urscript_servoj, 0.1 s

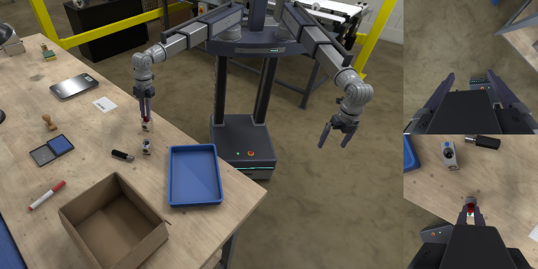R joints 38 126 121 4 -79 -19, 606 -582 975, 19 -6 -98, -33 -94 0, 15. L joints 0 155 187 0 -90 0, 793 169 971, 0 0 -100, 0 -100 0, 80. Torso joints 720. Camera 1444 -356 1663, -72 2 -69, 2 100 0
servoj([0.6604, 0.126, 0.121, 0.0675, -1.3832, -0.3288]) # right
rq_move(207) # right
servoj([-0.0003, 0.155, 0.187, -0.0005, -1.5714, 0.0003]) # left
rq_move(0) # left
set_torso([0.720])

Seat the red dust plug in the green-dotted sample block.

servoj([0.6614, 0.126, 0.120, 0.0675, -1.3834, -0.3298]) # right
rq_move(254) # right
set_torso([0.713])
